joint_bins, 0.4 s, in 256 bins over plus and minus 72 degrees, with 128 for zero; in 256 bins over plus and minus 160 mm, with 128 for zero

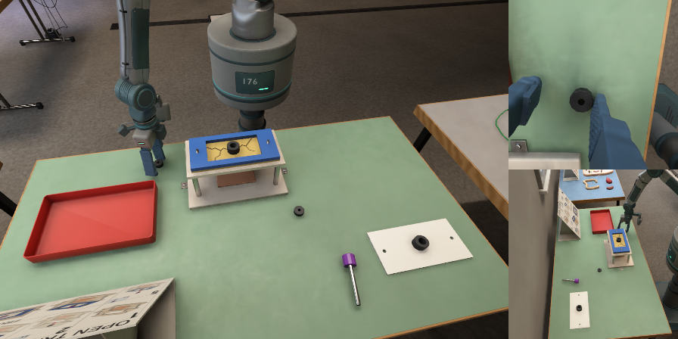R joints 39 56 103 -1 20 -119, 444 -339 24, 0 -1 -100, -99 17 -1, 62. Torso joints 251. Base. Camera 1069 -74 695, -64 5 -77, 7 100 1

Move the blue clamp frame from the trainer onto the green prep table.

122 108 147 108 116 181 177 128 128 128 128
